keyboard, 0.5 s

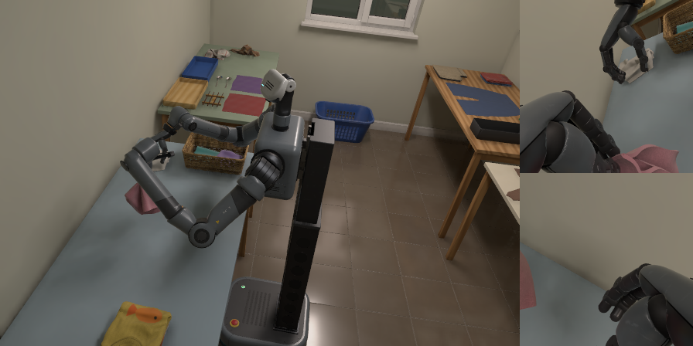R -364 1037 1532, 4 90 -44, -99 -2 -13, 41, tips 17 18 124, 26 76 125, 6 76 124, -15 76 121. L -362 986 1334, -2 100 2, 51 2 -86, 1, tips 15 -33 124, 24 -50 125, 6 -52 126, -13 -48 121. Base. Camera 2098, 5 57 82, 100 -9 0

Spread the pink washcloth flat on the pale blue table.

R> d8 f3 w15 k12 e12 j2 L> a12 r16 w27 q7 l1 x1 middle 0 1 -1
